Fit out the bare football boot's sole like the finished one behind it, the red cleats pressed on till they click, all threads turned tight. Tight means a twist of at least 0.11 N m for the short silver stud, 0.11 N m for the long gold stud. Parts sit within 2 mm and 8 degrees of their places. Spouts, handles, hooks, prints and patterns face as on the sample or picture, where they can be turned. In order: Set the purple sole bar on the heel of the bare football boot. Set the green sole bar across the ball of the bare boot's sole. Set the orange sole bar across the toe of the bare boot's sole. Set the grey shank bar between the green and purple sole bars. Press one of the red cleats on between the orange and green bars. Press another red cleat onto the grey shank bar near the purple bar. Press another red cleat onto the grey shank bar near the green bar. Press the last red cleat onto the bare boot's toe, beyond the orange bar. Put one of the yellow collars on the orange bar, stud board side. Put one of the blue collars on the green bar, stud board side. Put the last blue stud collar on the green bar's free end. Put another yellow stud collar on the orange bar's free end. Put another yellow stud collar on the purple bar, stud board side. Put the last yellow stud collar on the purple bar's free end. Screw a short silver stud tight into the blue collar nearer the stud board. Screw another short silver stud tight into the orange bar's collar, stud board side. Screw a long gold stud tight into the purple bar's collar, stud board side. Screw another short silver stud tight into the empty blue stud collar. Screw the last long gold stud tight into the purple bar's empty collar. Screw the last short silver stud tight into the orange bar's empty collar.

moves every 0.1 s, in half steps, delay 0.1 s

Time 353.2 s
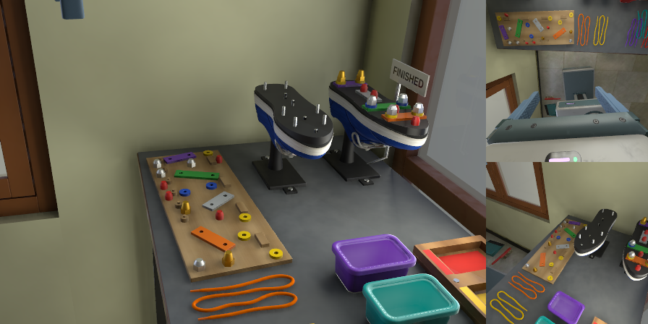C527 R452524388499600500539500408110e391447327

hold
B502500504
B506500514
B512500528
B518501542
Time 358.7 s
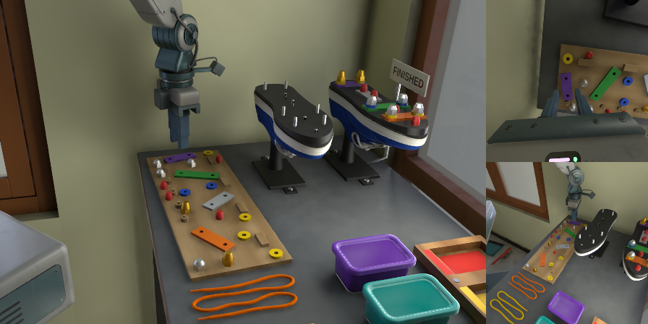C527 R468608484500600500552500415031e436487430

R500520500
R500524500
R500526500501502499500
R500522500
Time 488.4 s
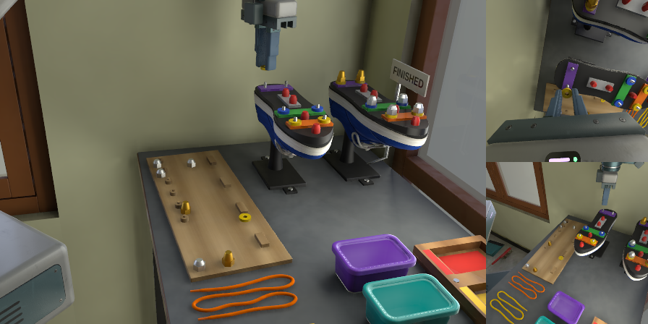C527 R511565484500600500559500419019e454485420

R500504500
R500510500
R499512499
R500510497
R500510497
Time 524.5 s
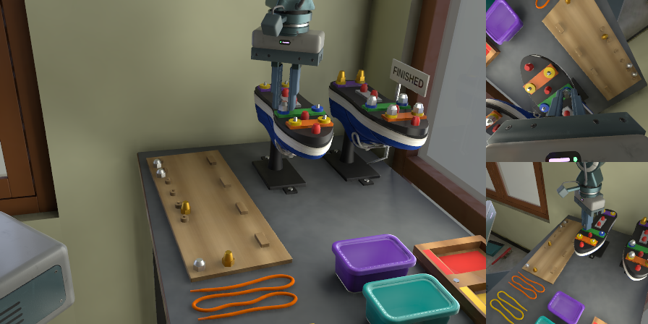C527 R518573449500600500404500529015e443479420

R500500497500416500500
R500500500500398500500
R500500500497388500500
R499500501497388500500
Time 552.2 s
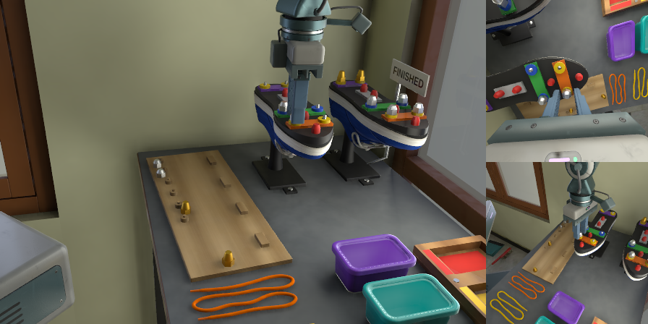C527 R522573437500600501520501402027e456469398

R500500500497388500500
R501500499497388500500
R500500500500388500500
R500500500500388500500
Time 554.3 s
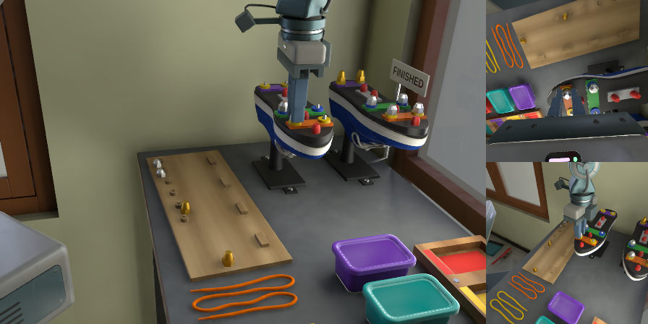C527 R522573437500600500484500599015e472471377

hold
R500500500500534500500
R500500500500568500500
R500500500501592501500
R500500500503606500500
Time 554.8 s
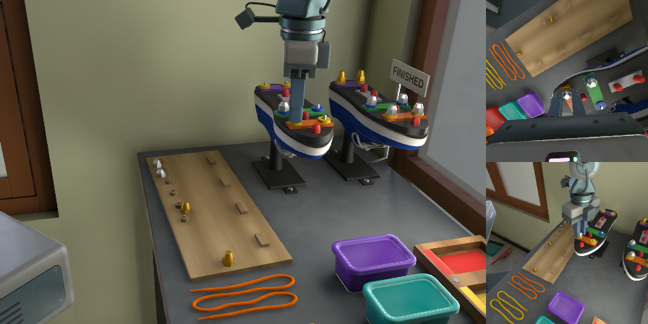C527 R522573437500600500517500599015e470471379

R500500500501612499500
R500500500500612500500
R500500500501610501500
R500500500501612501500
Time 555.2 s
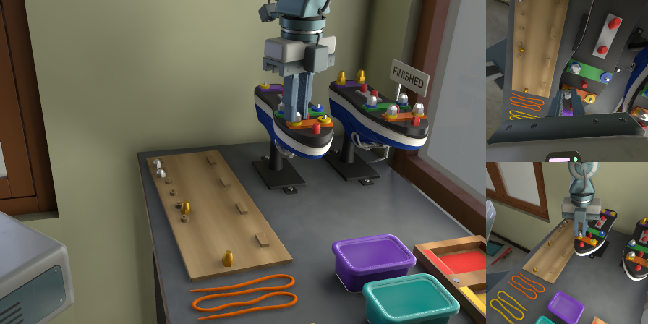C527 R522573437500600500584500555015e466469384

R500500500500612500500
R500500500500612500500
R500500500501612501500
R499500499501612501500
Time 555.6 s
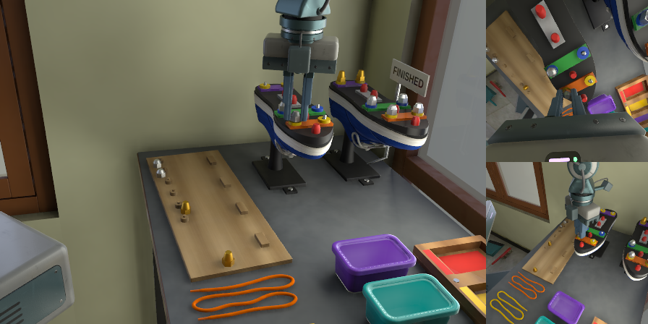C527 R522573437500600500597500475015e462469390

R499500499501612501500
R499500499501612501500
R499500499501612501500
R499500499501612501500
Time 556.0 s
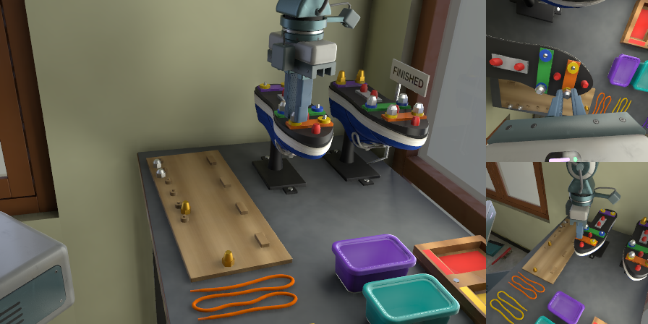C527 R522573437500600500546500411015e459469395

R499500501501612501500
R499500501501612501500
R499500501501612501500
R499500501501612501500
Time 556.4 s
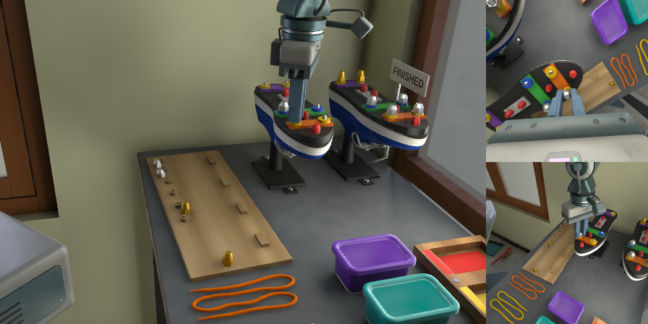C527 R522573437499600500465500406015e455470400

R499500501501612501500
R499500501501610501500
R499500501500610500500
R499500501500610500500
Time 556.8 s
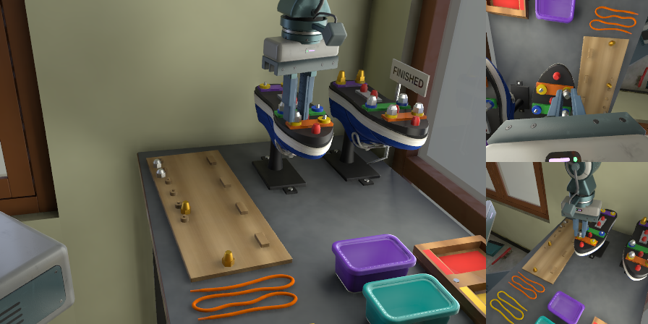C527 R522573437500600501407500462015e451471406

R499500501501604501500
R499500501503590500500
R499500501500554500500
R499500501500520500500
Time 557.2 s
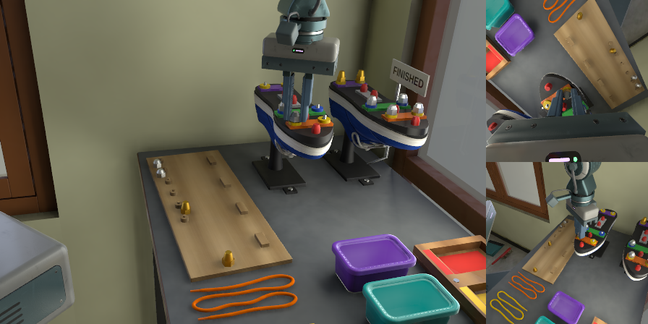C527 R522573437500600501405500531015e448474412

hold
hold
R499500501500472500512
R499500501500442500500
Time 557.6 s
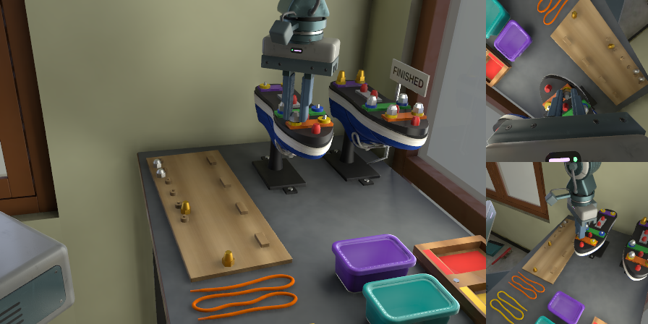C527 R522573437500600500406500534015e447474413

R500500500500414500500
R501500499500396500500
R501500499499388499500
R501498499499388499500
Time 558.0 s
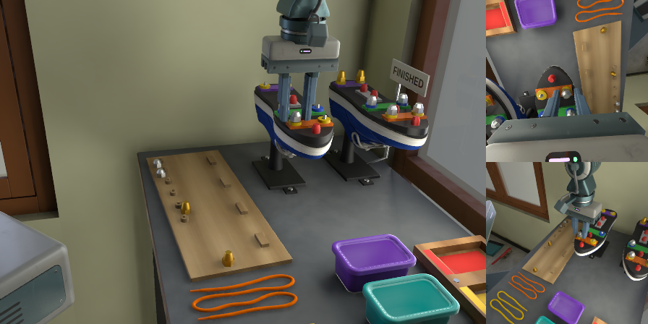C527 R522573437500600501405500468027e450472408

R499498499500388500500
R500500500500388500500
R500500500499388499500
R500500500499388499500
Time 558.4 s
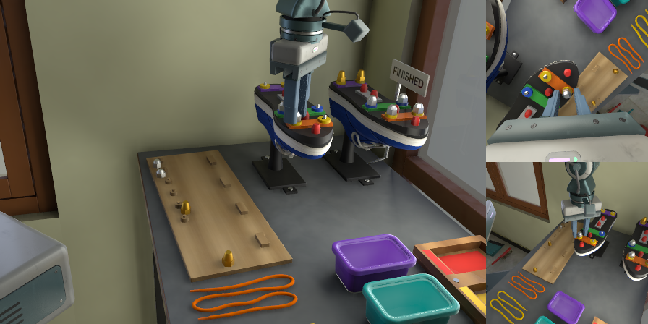C527 R522573437500600501460500408027e454470402

R500500500500388500500
R501500499500390500500
R501500499499390499500
R500500500499388499500
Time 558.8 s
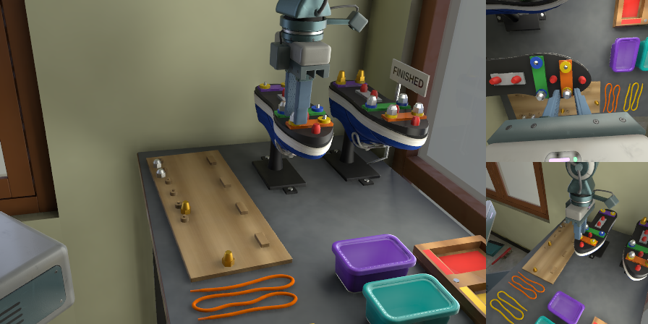C527 R522573437500600501541501409027e458469396

R500500500497388500500
R500500500497388500500
R500500500500388500500
R500500500500388500500
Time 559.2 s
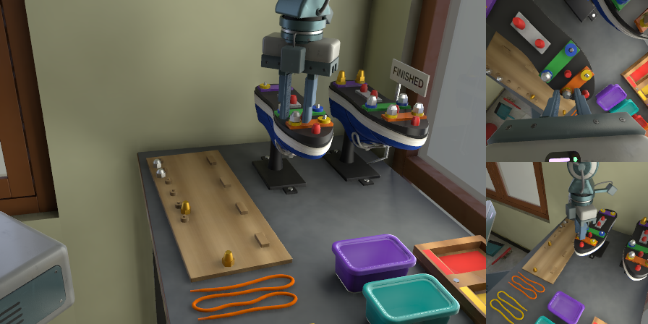C527 R522573437500600500595500469027e461469391

R501500499499388499500
R500500500499388499500
R500500500500388500500
R500500500499388501500
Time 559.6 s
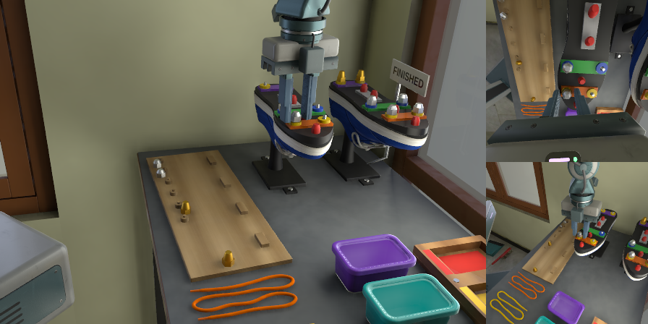C527 R522573437500600500587500550027e465469386

R500500500499388499500
R500500500499388499500
R499500499499390499500
R500502500500398500500
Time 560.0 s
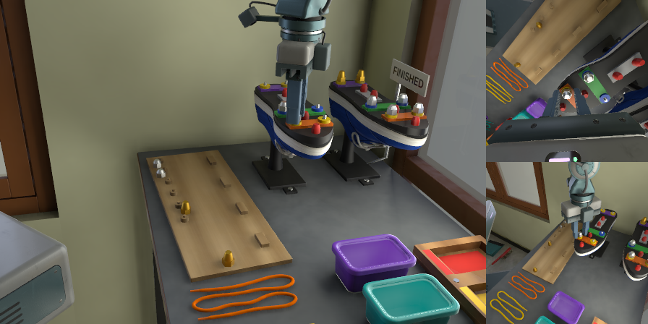C527 R522573437500600500521500598027e469470380

R500500500500436500500
hold
R499500501500496500500
R500500500500500500473
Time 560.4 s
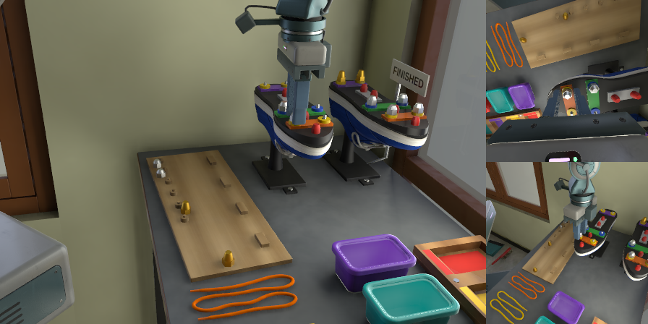C527 R522573437500600501483499599027e472471377

hold
R500500500
hold
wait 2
R500500500500534500500
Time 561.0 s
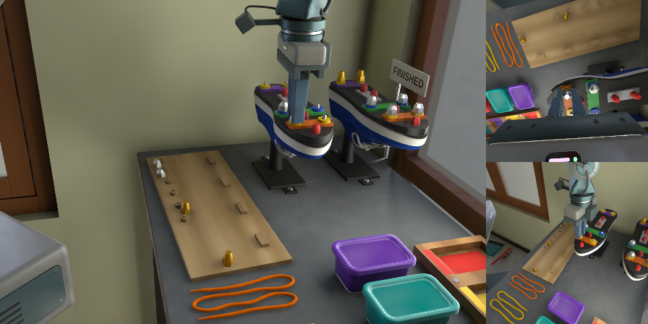C527 R522573437501600501483499599015e472471377

R500500500501570501500
R500500500501592501500
R500500500501604501500
R500500500500610500500
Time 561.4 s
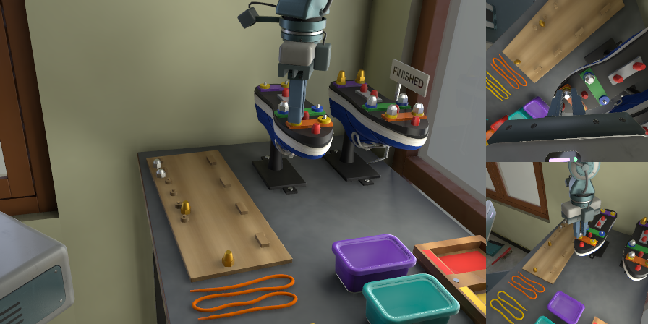C527 R522573437500600500535500594015e470470380

R500500500500612500500
R500500500500612500500
R500500500501612501500
R500500500503612500500
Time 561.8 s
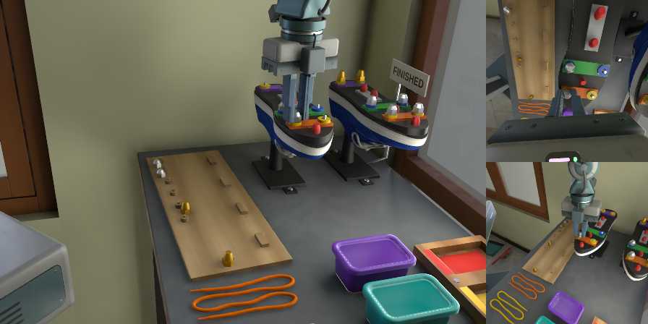C527 R522573437500600500593500537015e465469386

R500500500501612499500
R500500500500612500500
R500500500501612501500
R500500500501612501500
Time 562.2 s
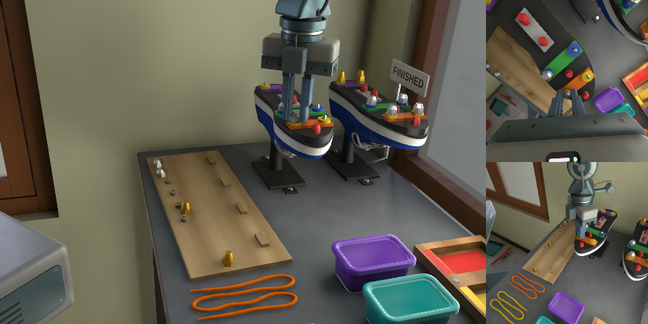C527 R522573437500600500590500456015e462469391

R500500500501612501500
R500500500501612501500
R500500500501612501500
R500500500500612500500
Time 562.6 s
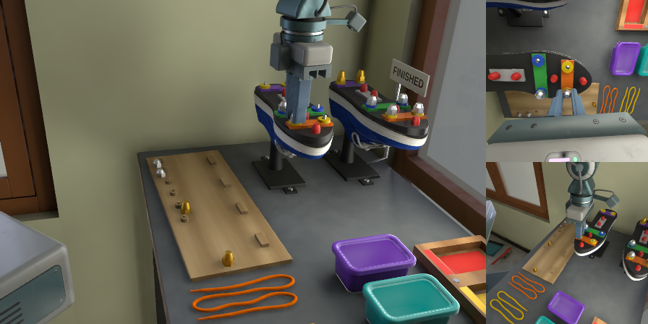C527 R522573437499600500528500404015e458469396

R500500500500612500500
R500500500503612500500
R500500500503608500500
R500500500500588500500
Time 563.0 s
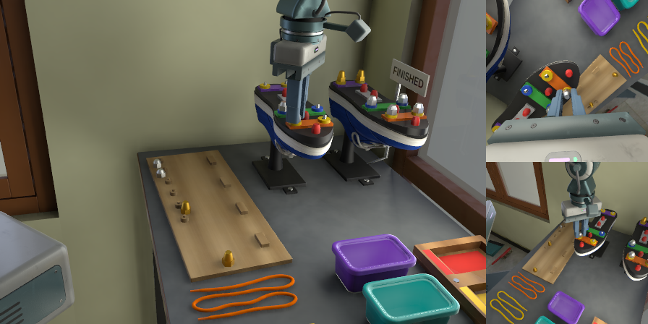C527 R522573437500600501448500415015e454470402

R500500500500566500500
R500500500500554500500
R500500500500552500500
R500500500501554501500
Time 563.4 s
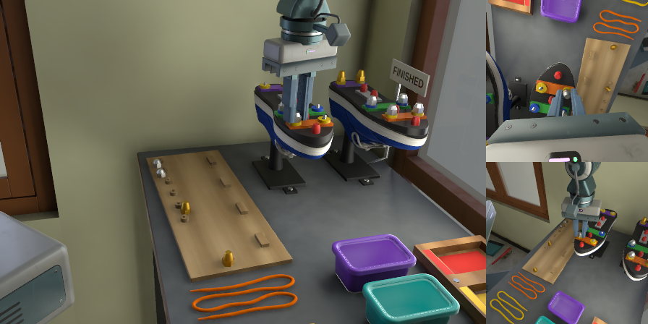C527 R522573437500600500413500450015e451471406

R499500501501554501500
R499498501500552500500
R499498501500552500500
R500498500500554500500
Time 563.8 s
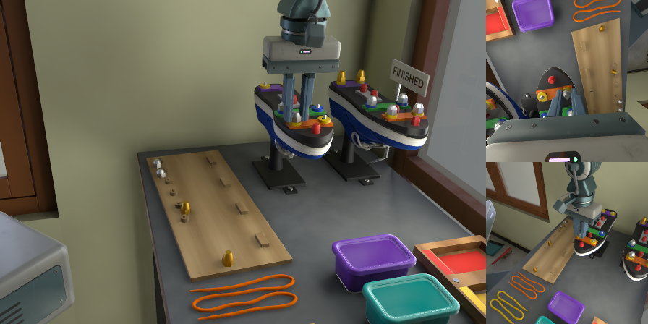C527 R522573437500600500401500488015e450472409

R500500500500500500500
hold
hold
hold
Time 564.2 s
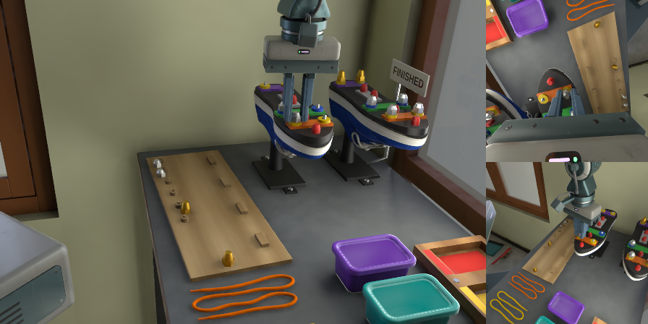C527 R522573437500600500400500493015e449473409

hold
R500500500500498500512
hold
hold
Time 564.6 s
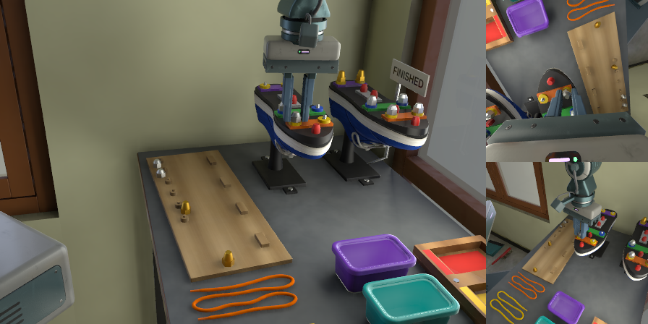C527 R522573437500600500400500493027e449473409

hold
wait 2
R499490499
R499478499
R497464497500494500500
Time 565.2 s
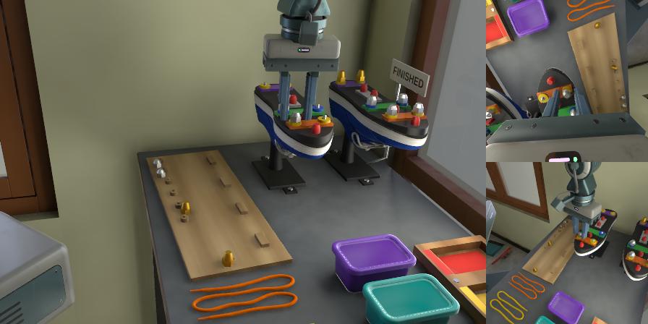C527 R522572437500600500400500492027e449472409

R495460491500486500500
R486472478500476500500
R476492465500470500496
R471510456500466500500
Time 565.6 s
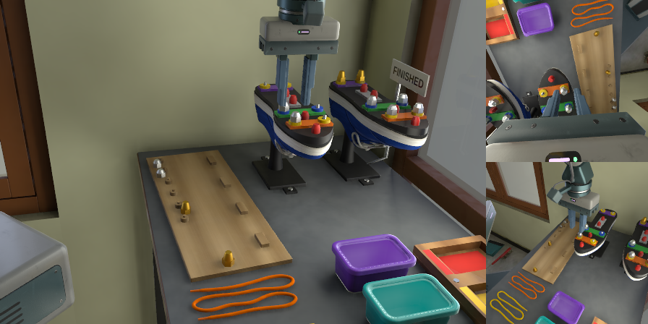C527 R520566434500600501402500479027e447468405

R470522454500464500500
R471530456499462499500
R473534457497462500500
R474536459499462501500
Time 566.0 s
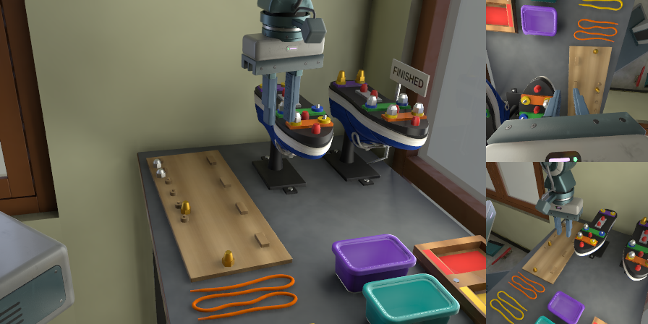C527 R514571424500600500411500454023e444463399

R474538459500462500500
R472538460500462500500
R474540462500464500500
R476542465500464500500
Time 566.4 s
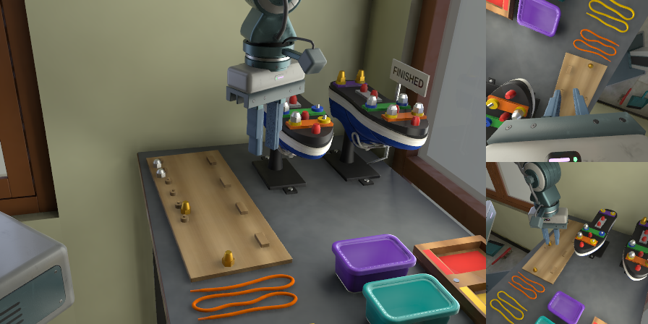C527 R508579415500600500428500430023e445461394

R477542462500462500500
R477542462500462500500
R476544465500464500500
R478546466499464499500
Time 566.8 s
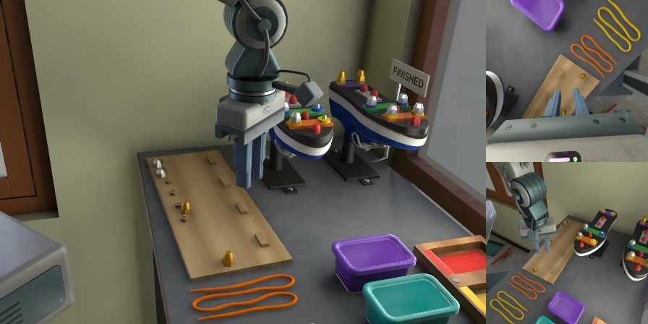C527 R503588407500600501450501413023e448461391

R479546468499462499500
R480546469499462501500
R482548471499464501500
R484546476500468500500
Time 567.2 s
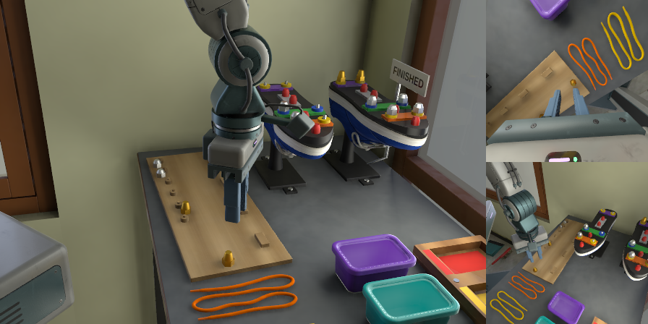C527 R499598400500600500476500403023e454463388

R488538484500472500500
R495528491500480500500
R499518496500490500500
R499508499500496500500
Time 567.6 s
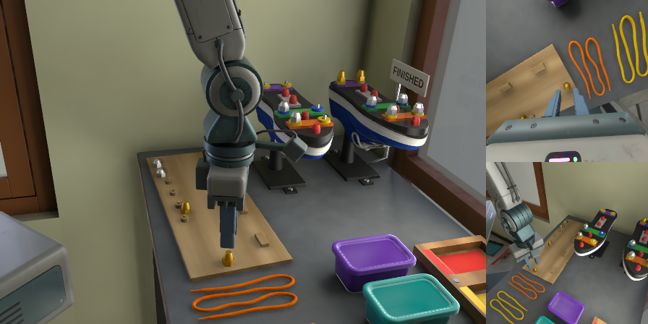C527 R497606397500600500494500400023e461466387

hold
R500500500
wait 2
R500508500
R500516500500498500500
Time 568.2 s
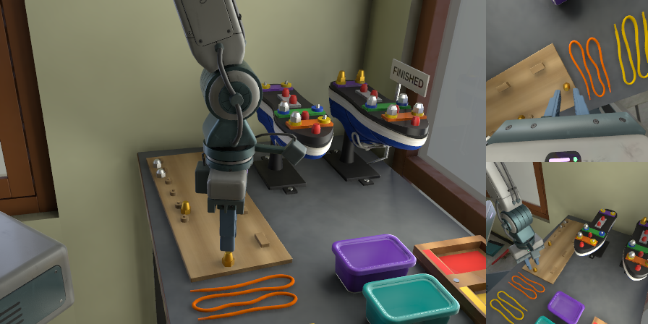C527 R497606397500600500495500400023e462467387

R500522500
R499526501
R499528501
R500526500
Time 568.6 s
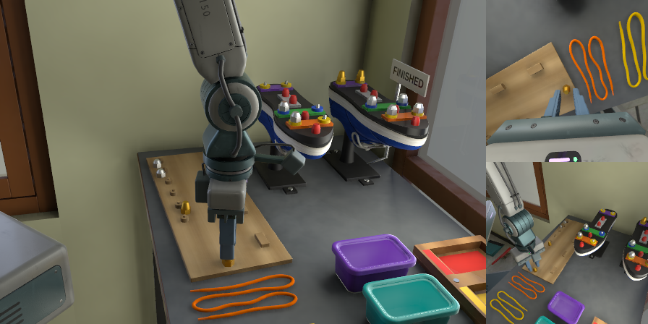C527 R496611397500600500496500400023e465470388

R501520499
R500512500
hold
hold
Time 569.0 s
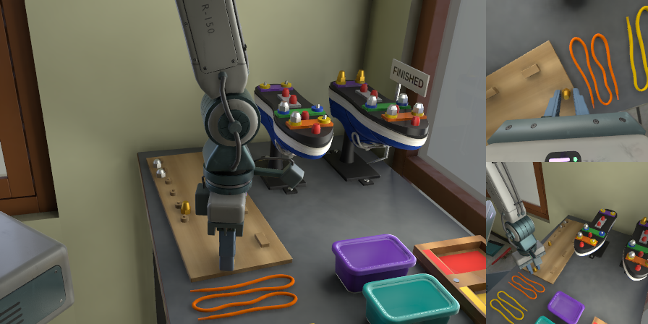C527 R496615397500600500496500400023e469473389

R500500500499500499477
hold
hold
hold
